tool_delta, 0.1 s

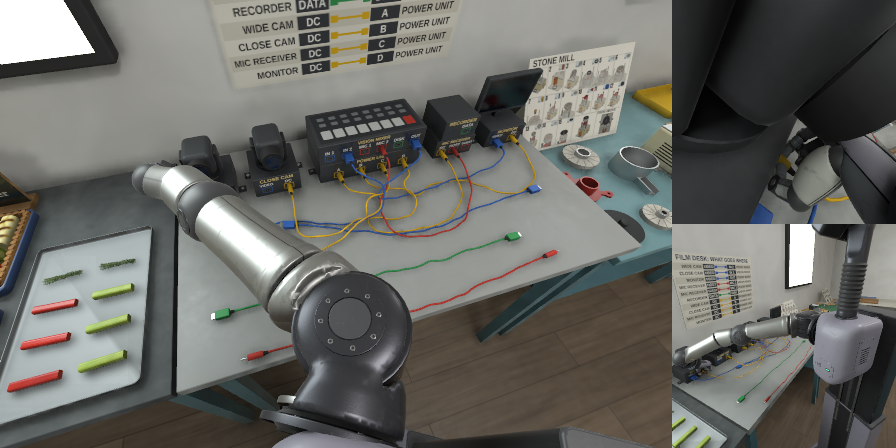R -297 615 526, 2 98 17, 96 -7 27, 1, tips 12 30 90, 15 49 93, 6 38 53, -9 36 47. Base. Head -77 53. Camera 631, 0 80 60, 100 0 0

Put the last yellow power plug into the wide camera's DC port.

R498503498500500500499t500499500i500499500m500500500r500501499 B500500500 E501500
